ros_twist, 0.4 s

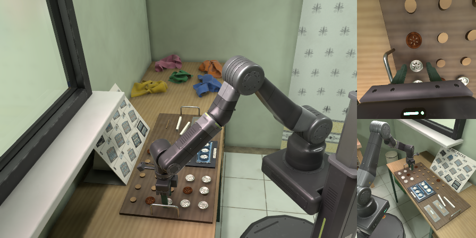R 148 587 39, 0 0 -100, 82 -57 0, 52. Base. Camera -664 884 938, 77 -35 -53, -44 -90 -5

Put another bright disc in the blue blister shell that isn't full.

twist: {linear: {x: 0.001, y: 0.000, z: -0.015}, angular: {x: 0.00, y: 0.00, z: 0.00}}
gripper: {position: 0.035}
cmd_vel: {linear: {x: 0.000, y: 0.000}, angular: {z: 0.000}}
